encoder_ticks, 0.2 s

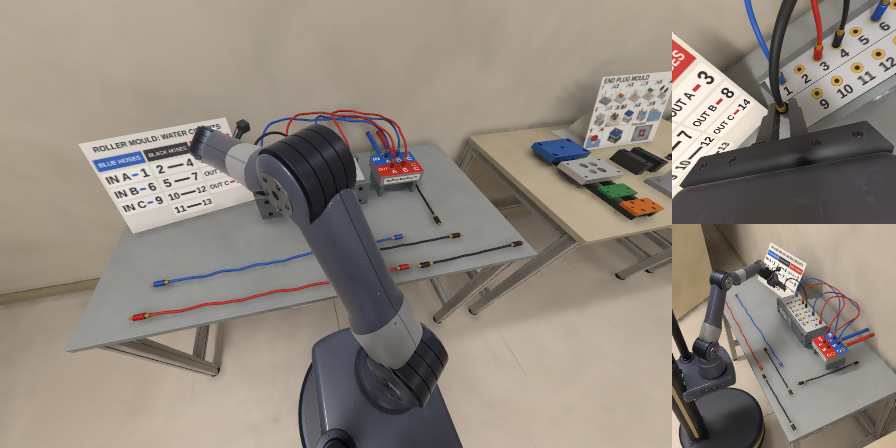R joints -36 42 60 -39 58 69, 643 274 989, 64 -20 -74, -31 -95 -1, 15. Torso joints 404. Base. Head -11 50. Camera 16 139 1425, 62 -13 -77, -20 -98 0
1641,2522,2727,1600,2702,2838,15,404,0,0,2048,1918,2622

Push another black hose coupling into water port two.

1683,2474,2819,1590,2569,2763,0,404,0,0,2048,1918,2622
